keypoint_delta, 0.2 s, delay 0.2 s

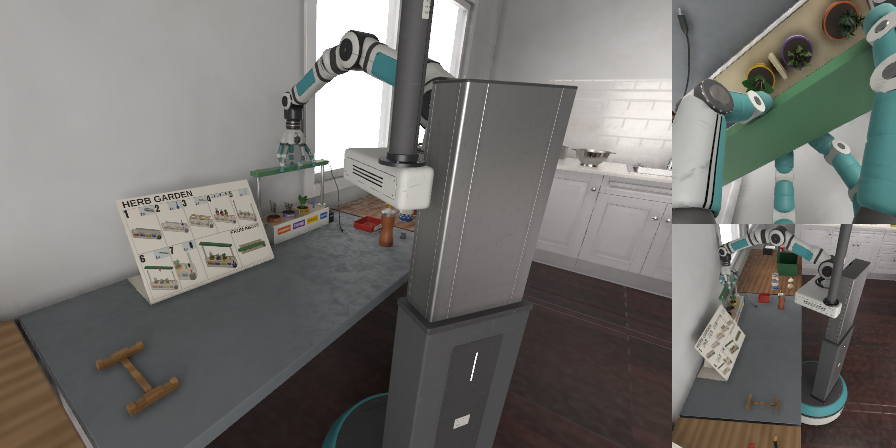R -168 263 1386, -1 100 1, -79 -1 62, 43, tips 0 -29 146, 92 -32 143, 17 24 146, -17 24 146, -92 -32 143. Base. Camera 547, 1 35 94, 100 -4 0

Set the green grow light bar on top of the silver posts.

R500498500504500496497500502t500499500i500501500m501500500r499500500l500501500 B500500500
